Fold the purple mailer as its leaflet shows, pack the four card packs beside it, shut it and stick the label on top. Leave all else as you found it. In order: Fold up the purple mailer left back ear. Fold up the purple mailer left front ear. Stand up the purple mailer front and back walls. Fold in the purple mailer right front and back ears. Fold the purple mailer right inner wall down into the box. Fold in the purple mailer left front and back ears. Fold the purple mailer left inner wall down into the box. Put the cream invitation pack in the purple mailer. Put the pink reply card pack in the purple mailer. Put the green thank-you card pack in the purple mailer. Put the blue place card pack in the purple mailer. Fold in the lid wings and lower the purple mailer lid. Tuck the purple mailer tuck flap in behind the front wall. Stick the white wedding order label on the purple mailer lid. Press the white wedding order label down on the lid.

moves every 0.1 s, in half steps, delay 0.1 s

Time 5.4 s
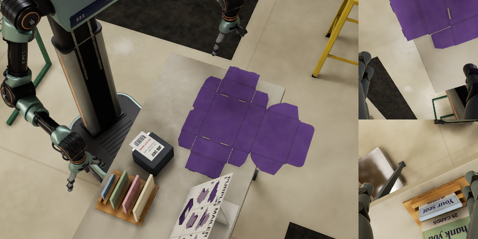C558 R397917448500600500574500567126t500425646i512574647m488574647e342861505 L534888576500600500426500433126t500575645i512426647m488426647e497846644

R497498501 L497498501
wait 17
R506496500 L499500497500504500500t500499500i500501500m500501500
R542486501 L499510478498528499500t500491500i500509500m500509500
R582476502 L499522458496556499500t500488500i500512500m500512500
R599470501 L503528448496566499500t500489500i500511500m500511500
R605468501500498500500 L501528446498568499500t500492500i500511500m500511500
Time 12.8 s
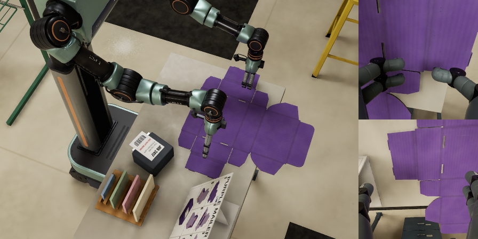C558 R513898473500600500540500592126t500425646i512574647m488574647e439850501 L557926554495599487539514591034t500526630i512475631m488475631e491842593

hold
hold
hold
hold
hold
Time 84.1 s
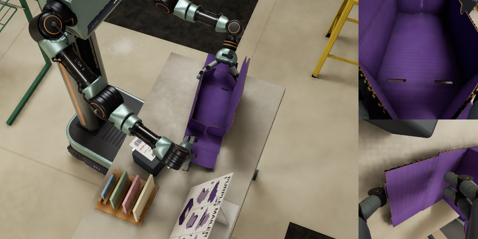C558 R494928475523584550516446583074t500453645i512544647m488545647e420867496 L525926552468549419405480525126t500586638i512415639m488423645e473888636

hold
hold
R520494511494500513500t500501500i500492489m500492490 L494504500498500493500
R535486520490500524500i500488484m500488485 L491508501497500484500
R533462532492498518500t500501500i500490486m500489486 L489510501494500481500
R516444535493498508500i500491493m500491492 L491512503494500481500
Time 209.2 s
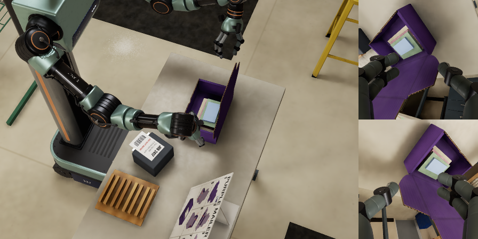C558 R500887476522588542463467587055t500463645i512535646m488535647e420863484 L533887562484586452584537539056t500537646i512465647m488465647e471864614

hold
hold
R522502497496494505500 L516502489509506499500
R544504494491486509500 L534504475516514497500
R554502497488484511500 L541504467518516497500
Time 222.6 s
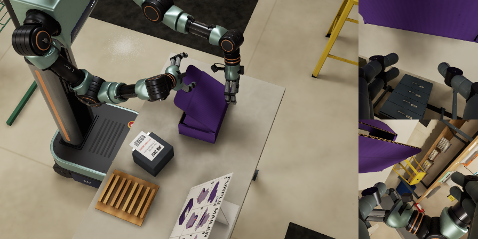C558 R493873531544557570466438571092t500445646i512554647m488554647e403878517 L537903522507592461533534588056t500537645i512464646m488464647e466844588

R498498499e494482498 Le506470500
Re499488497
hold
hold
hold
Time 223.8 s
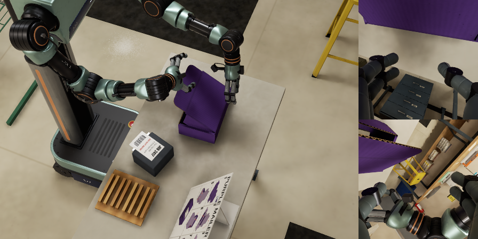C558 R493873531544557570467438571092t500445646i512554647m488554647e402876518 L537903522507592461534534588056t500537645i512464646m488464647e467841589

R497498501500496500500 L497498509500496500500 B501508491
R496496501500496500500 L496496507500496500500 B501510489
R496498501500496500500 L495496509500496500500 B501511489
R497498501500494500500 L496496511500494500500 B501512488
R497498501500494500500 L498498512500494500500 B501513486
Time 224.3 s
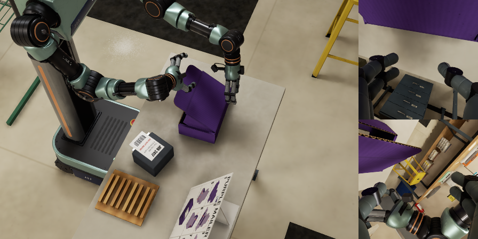C558 R493873531543557570467438571092t500445646i512554647m488554647e403875520 L537903522507592462533534588056t500537645i512464646m488464647e468845591

R497498501500494500500 L498500512500494500500 B501513486
R496498501500494500500 L496498511500494500500 B501514485
R496498501500494500500 L497496509498494499500 B502515484
R497498503498494499500 L496496511500494500500 B502516484
R499498504498494499500 L497498514500494500500 B501516484
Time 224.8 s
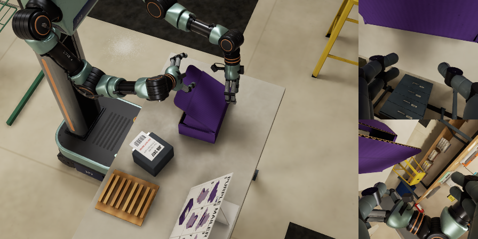C558 R493873531543557570467438571092t500445646i512554647m488554647e404874524 L537903522507592461533535588056t500537645i512464646m488464647e470849594

R497498501500494500500 L497498514500494500500 B501516483
R496498501500494500500 L496498513500492500500 B502516483
R496498501500492500500 L496496511501492498500 B502516483
R496498501500492500500 L497500509500494500500 B502516483
R496498501500494500500 L499498510500494500500 B502516483
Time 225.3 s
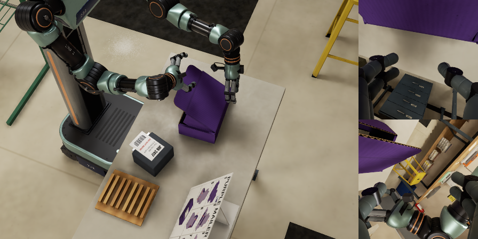C558 R493873531543557570466438571092t500445646i512554647m488554647e406873528 L537903523507592462533534588056t500537645i512464646m488464647e472853597

R497498501500494500500 L498498512500494500500 B502516483
R497498503500494500500 L496496511500494500500 B501516484
R495498503500494500500 L496496511500494500500 B501515485
R496498501500494500500 L496498511500494500500 B501514486
R498498499500494500500 L497498509500494500500 B501512487
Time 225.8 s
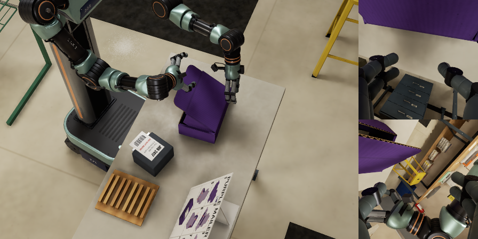C558 R493873532543557570467438571092t500445646i512554647m488554647e408872532 L537903523507592461533534588056t500537645i512464646m488464647e475856599

R498498499500494500500 L497498508500496500500 B501512487
R496498501 L497498508500496500500 B502511488
R496498501500496500500 L499498508500496500500 B501510490
L497498508500496500500 B501508491
R497498503500498500500 L497498508 B501507493
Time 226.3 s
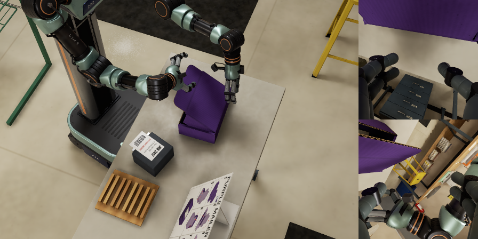C558 R493873531543557570467438571092t500445646i512554647m488554647e409871534 L538903523506592462533534588056t500537645i512464646m488464647e477858601

R496498501500498500500 L496496505500498500500 B501506494
L499498504500498500500 B500504495
R499498502498498499500 B500503496
hold
hold
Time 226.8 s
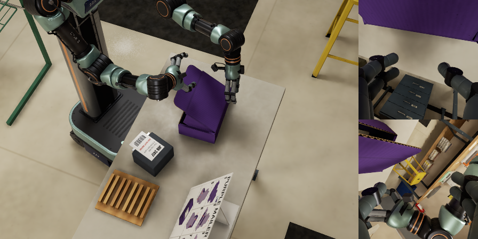C558 R493873531544557570467438571092t500445646i512554647m488554647e410871536 L537903522506592462534534588056t500537645i512464646m488464647e478858602

R497498501
hold
hold
hold
R477516511484502497500 L498530493499500510500
R458536520472504495500 L498560487498500518500
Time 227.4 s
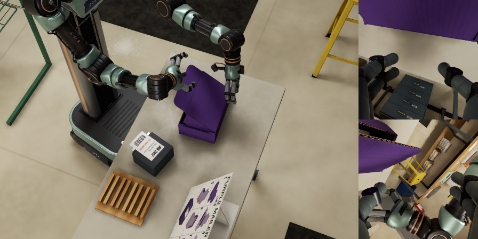C558 R493874531544558568467440573092t500445646i512554647m488554647e408873538 L537904522505592461533535588056t500537645i512464646m488464647e480857601

R456550519480504497500 L495562484496500513500
R461560514491500503500 L491556478492500504500
R466568512496500507500 L485554474489500496500
R471572511497500508500 L484552473487500494500
R473570510497500508500 L480534483
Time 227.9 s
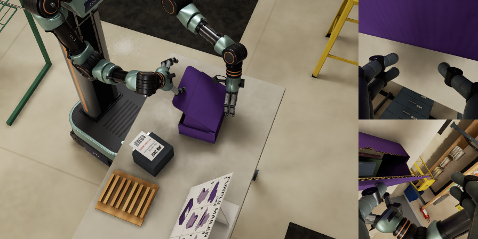C558 R482890535544568559469450581092t500445646i512554647m488554647e398879548 L535921516499590456531542585056t500537645i512464646m488464647e483852600

R475570511497500508500 L480516491496500499500
R475568513496502505500 L486506497
R475566513496502505500
R484560509
R495550503497500501500
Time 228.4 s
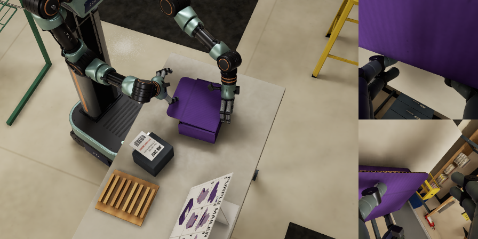C558 R476908538541571557472451582092t500445646i512554647m488554647e391882553 L532925513500589453532544584056t500537645i512464646m488464647e482853599

R504544499t500499500
R514538496
R523530493t500496500
R525518494t500494500
R503492503t500492499 L499498502
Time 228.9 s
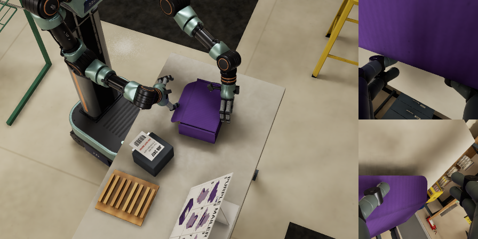C558 R479919536541572556472452583087t500451646i512554647m488554647e392881552 L532925513500588453532544584056t500537645i512464646m488464647e482853599

R479470512502500501500t500489499
R477448511t500489499
R485432506t500492499
R491424503504500501500
R492424499509502503500t500501500
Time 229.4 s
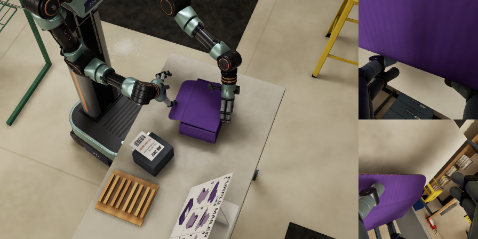C558 R475907538541572556472451583097t500440645i512554647m488554647e391882554 L533925513500589453531544584056t500537645i512464646m488464647e482853599

R487436496519506506500t500504501 Li500501501
R479448493525508508500t500505501
R478458490529508508500
R482468490530508506500
R489482494518504502500
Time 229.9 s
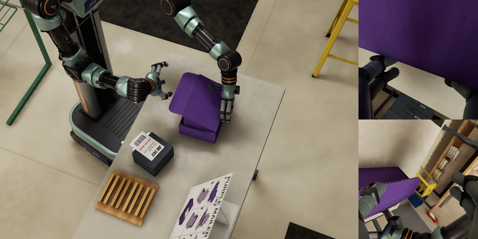C558 R472893536540564566480436574093t500444646i512554647m488554647e389881545 L533925513500589453532544584056t500537645i512464647m488464647e482853599

R496494499506500500500
R499498502
Li500500499
hold
Li500500499
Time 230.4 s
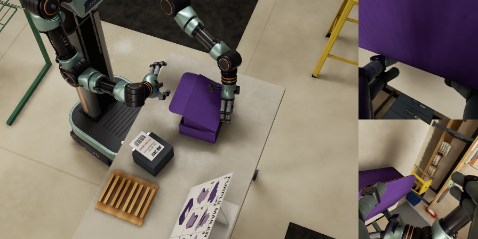C558 R470891535541558570482430569093t500444646i512554647m488554647e387881541 L533925513500589453531544584056t500537645i512465647m488464647e482853599

R501510504498502506500
R506528508496504520500
R512540508495504521500 Li500499500
R518538504494502513500 Lt500499501
R520528498494500504500
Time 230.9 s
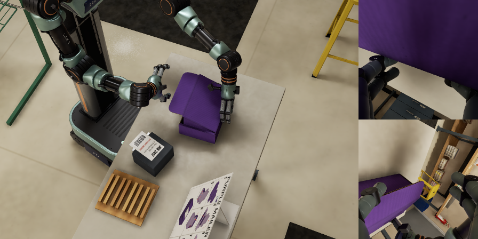C558 R473899536535565567492430571093t500445646i512554647m488554647e392881545 L533925513500589454531544584056t500537645i512464646m488464647e482853599

R523512495495500503500
R523506493495500503500
R523508495496500501500 Lt500500499
R523512495496500499500
R521516494496500499500 Lt500501499i500500501
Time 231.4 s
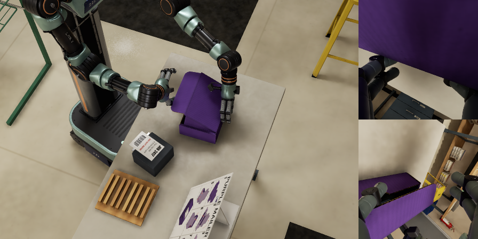C558 R478902535533568565494433574091t500446646i512554647m488554647e397879545 L533925513500588453531544584055t500536646i512464646m488464647e482853599

R521516494t500499500 Lt500501500i500499501
R522516497496498499500
R525512496t500499499
R525504494498498499500t500499499 Li500499500
R526498492
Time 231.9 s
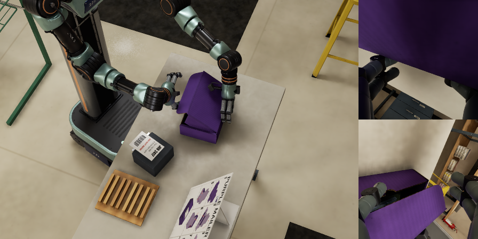C558 R485907532534570563495435576092t500445645i512554647m488554647e402877543 L533925513500588453531544584056t500537645i512465647m488464647e482853599

R526496492t500499500
R528496491
R526496492
R523500493 Li500499499
R521506494
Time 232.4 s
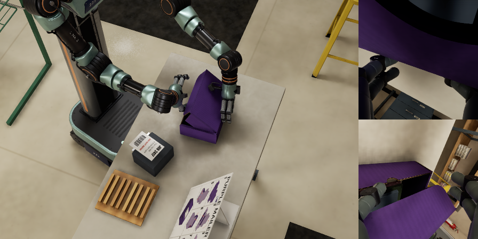C558 R491907530533570563495434575092t500445645i512554647m488554647e407874540 L533925513500589454531544584056t500537645i512465647m488464647e483852599

R514514496 L492500504499502497500
R509520497
R504518499 Li500498500
R500508500
hold
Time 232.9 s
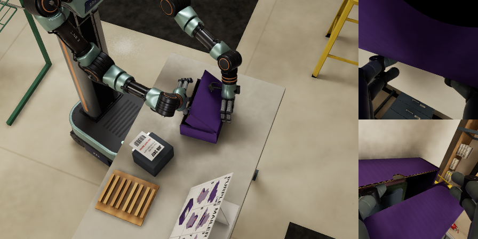C558 R494912529533570563495435576093t500444645i512554647m488554647e409873539 L533925513500589453532544584056t500537645i512464646m488464647e482853599

hold
L501458515496502507500
L508416532493500515500
Rt500500501 L504400544495498515500
L491408546499494515500i500500501
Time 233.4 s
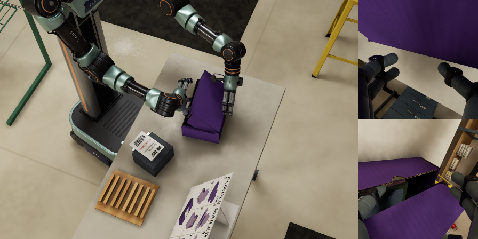C558 R494912529534570563494435576094t500444645i512554647m488554647e409873539 L534911519494587451527549583057t500537645i512463646m488464647e481859604

L466422544502488520500i500501500
L446440543504484527500i500501500
Rt500502500 L437454544504484531500
L442464540505486529500
L459486528502492520500
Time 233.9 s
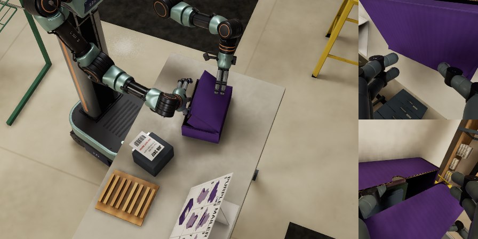C558 R494912529534570563494435576093t500444646i512554647m488554647e409872539 L521895530481585451505550586056t500537645i512464646m488464647e474866610

L472508516500496513500
Rt500502500 L482518509499498508500
L483522507497500508500
L483524507498500506500
L483526507501500504500
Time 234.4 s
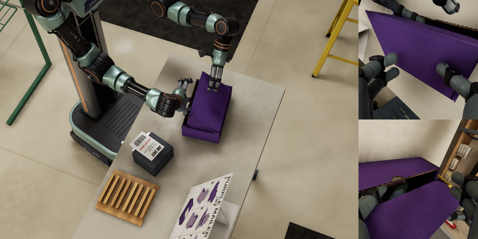C558 R494912529534570563494435575092t500445646i512554647m488554647e409872539 L516899533476583450499551586053t500534645i512464646m488464647e471869613

L484526505503500505500t500504501
L484524505503500505500
R499498502 L488516504t500505501
L492508504499500502500
Rt500501499 Lt500506501
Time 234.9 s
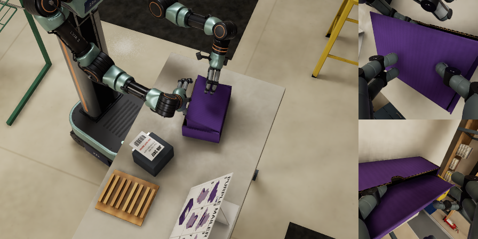C558 R494912529533570563495435575092t500445646i512554647m488554647e409872539 L513903533473583451498550586053t500534645i512464646m488464647e470870613

Lt500507501
R499496502
R497486503494496504500 Lt500508501
R494476506489496507500
R484468509490496505500t500501501 Lt500508501
R475464511492496504500t500501501
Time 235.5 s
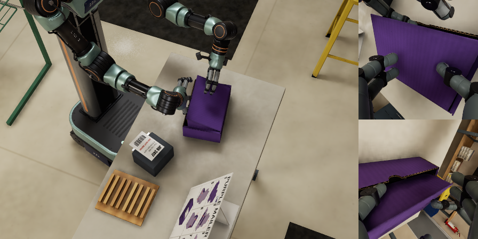C558 R493910530531573561495437578092t500445645i512554647m488554647e410872540 L513903533473583451498550586054t500535645i512464646m488464647e470870613

R467460510501496498500 Lt500507501
R463454509504498493500
R471442505506498487500t500499500
R487434502506498483500 L499500502
R496456501 Lt500503500
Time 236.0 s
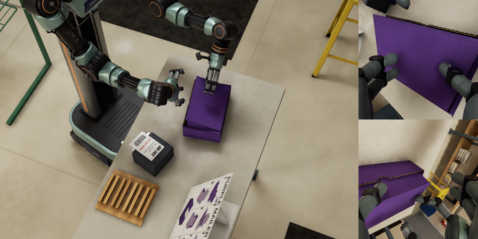C558 R485896532534571562490437577092t500445646i512554647m488554647e404876542 L513904534473583451498550586058t500539646i512464646m488464647e470871614

R499484502501500496500
Lt500502500
hold
Lt500501500
hold
R500498500 Lt500501500
Lt500500501
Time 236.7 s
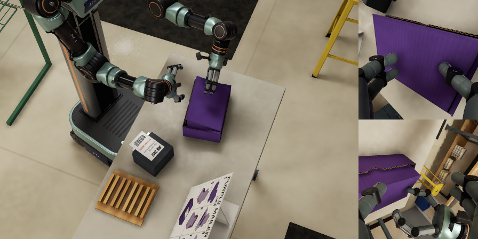C558 R485892532536569563488437577092t500445646i512554647m488554647e404876542 L513904534473583451498550586058t500539646i512464646m488464647e470871614

Lt500500501
R499500502 Lt500499500
hold
hold
R518502485488498504500
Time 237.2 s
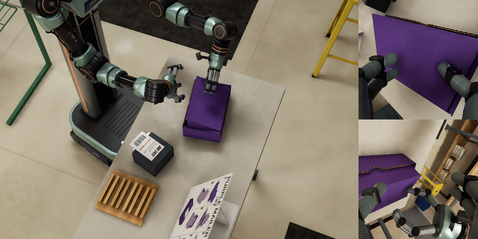C558 R486893531536569563488437577092t500445646i512554647m488554647e404876542 L513904534473583451498550587056t500537646i512464646m488464647e470871614

R535508470477496507500
R541510465473496510500
R539512467473498512500 Lt500499500
R530514474478498509500
R516520484485498508500
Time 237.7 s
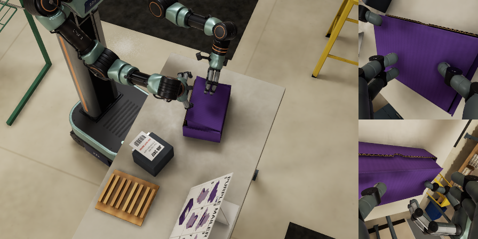C558 R496897522527584547490454588092t500445646i512554647m488554647e417868540 L513904534473583451498550586056t500537646i512464646m488464647e470871614

R501522492
R494520498496500501500
R493512502
R497504503
hold
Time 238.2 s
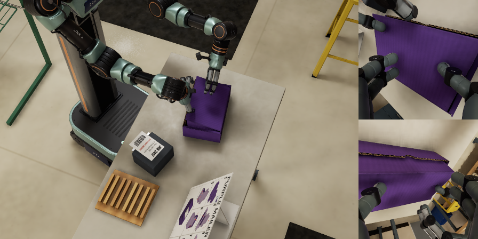C558 R496901521525586544490457590092t500445646i512554647m488554647e417868540 L513904534473583451498550586056t500537646i512464646m488464647e470871614

hold
R495512503501502503500 L513468513
R492526504503502503500 L528438524
R490532505503500503500 L533428528500498500500
R490530505501500503500 L529434527
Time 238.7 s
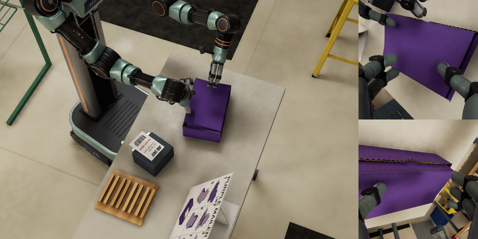C558 R495906522524586545491456589093t500444645i512554647m488554647e416869540 L518894537474583451497550586056t500537646i512464646m488464647e475869615

R492526504501500503500 L515458518
R493522502501500503500
R496516501 L498498499
R496512501
R497508501
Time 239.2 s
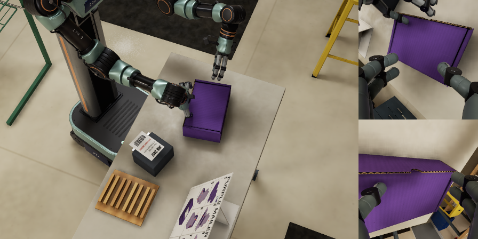C558 R494911522523586545492456589091t500446645i512554647m488554647e415869541 L520889539473583451497550586056t500537646i512464646m488464647e478868615

R497512503
hold
Rt500497500
hold
Rt500496500
Rt500495500
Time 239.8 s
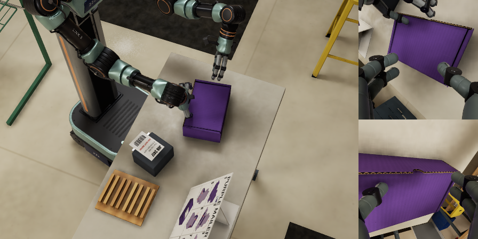C558 R494911522523587543492457590090t500447645i512554647m488554647e415870541 L520889540473583451497550586056t500537646i512464646m488464647e478868615

hold
Rt500494500
hold
Rt500494500
Rt500493500
hold
Rt500493500
Rt500493500
Rt500492500 L501500498
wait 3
R497494501t500505500i500491500m500492500
R497474503t500510500i500488500m500489500
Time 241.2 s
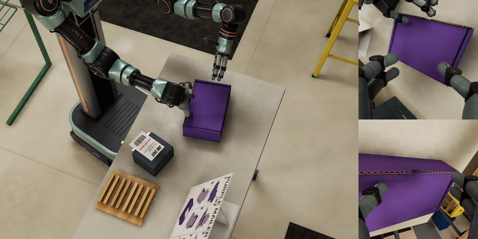C558 R494911522523587543492458590091t500446646i512554647m488554647e415870541 L521889539473583451497550586056t500537646i512464646m488464647e478868615

R497458501503500497500i500488500m500489500 L500498500
R495452503t500508500i500488500m500489500
R495454503501500496500t500505500i500488500m500488500
R497458501499500496500t500505500i500488500m500488500
R497474501t500506500i500488500m500488500
